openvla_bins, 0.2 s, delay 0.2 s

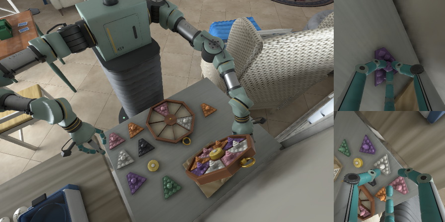R -294 163 650, 31 69 65, -68 -32 66, 46, tips 0 -31 146, 26 15 146, -27 16 147. L 388 161 748, 31 82 48, 44 33 -84, 15, tips 0 14 146, 15 -7 146, -14 -7 146. Base. Camera 763, -3 -52 -85

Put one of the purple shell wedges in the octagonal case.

128 128 128 128 128 128 83 128 128 128 128 128 128 128 128 128 126 118 115 128 128 128 0 128 128 128 128 127 128 128 128 128 128 128 128
